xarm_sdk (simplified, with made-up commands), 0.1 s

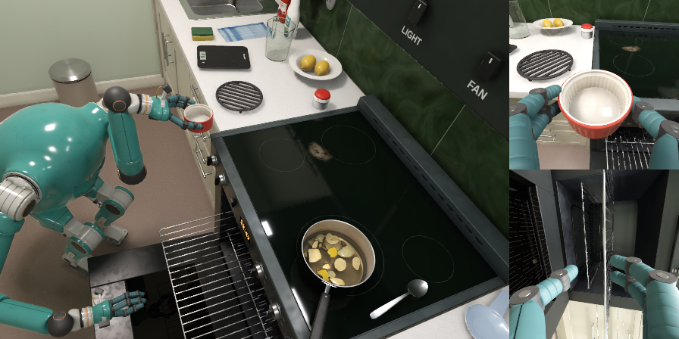R 558 -282 541, 67 71 -22, 15 16 97, 41, tips 0 -30 145, 12 29 147, -12 29 146. L 536 161 1016, 65 62 -44, 69 -72 -1, 83, tips 0 52 146, 12 -49 147, -12 -47 147. Camera 975 -590 1764, -18 63 -75, 92 38 10
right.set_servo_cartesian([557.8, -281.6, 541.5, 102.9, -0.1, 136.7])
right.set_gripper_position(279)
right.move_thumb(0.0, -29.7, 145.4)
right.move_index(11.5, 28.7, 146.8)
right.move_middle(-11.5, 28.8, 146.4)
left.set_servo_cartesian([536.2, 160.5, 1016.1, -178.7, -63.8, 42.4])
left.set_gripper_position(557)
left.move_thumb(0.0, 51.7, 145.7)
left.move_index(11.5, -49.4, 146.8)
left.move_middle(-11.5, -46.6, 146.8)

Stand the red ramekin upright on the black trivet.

right.set_servo_cartesian([557.7, -281.6, 541.5, 102.9, -0.1, 136.7])
right.set_gripper_position(283)
right.move_thumb(0.0, -29.5, 145.9)
right.move_index(11.5, 29.0, 146.9)
right.move_middle(-11.5, 29.0, 147.1)
left.set_servo_cartesian([523.0, 210.3, 1026.1, -178.7, -63.8, 48.4])
left.set_gripper_position(456)
left.move_thumb(0.0, 11.4, 137.9)
left.move_index(11.5, -16.4, 141.9)
left.move_middle(-11.5, -16.7, 142.0)
